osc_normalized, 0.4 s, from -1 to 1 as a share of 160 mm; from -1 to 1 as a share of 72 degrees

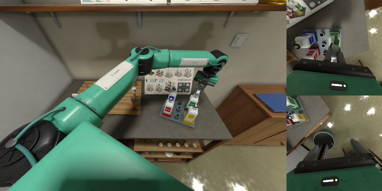R 451 -368 1293, 0 0 -100, 0 -100 0, 110. L 697 -56 1065, 0 0 -100, -10 -99 0, 16. Base. Head 29 46. Camera 126 36 1488, 61 34 -72, 49 -87 0

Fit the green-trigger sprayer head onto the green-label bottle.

[0.000, 0.000, 0.000, 0.000, 0.000, 0.000, -1.00, -0.004, 0.001, -0.004, 0.000, -0.002, -0.424, 0.43, 0.000, 0.000, 0.000, 0.000, 0.000]
